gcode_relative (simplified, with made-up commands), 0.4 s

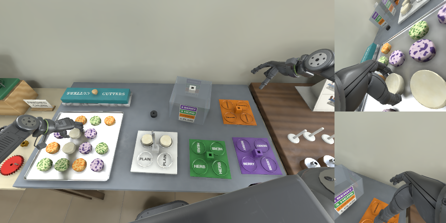R 501 -508 238, 14 45 -88, 95 -30 0, 81, tips 13 -11 103, 20 89 104, 5 90 105, -8 33 56, -18 33 50. L 564 335 22, 13 7 -99, -43 90 1, 48, tips 12 -8 104, 20 -69 105, 5 -69 105, -9 -34 56, -18 -33 50. Base. Camera 125 -19 655, 58 -14 -80, -24 -97 0

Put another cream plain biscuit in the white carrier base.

T2 G91 G1 X-0.9 Y0.0 Z2.3 A0.0 B0.0 C0.0 S32.5
T2 M100 (thumb) -0.1 -6.9 0.1
T2 M100 (index) 0.9 3.9 0.1
T2 M100 (middle) 0.0 -3.0 0.1
T2 M100 (ring) 0.0 0.0 -3.3
T2 M100 (little) 0.5 0.1 -1.8
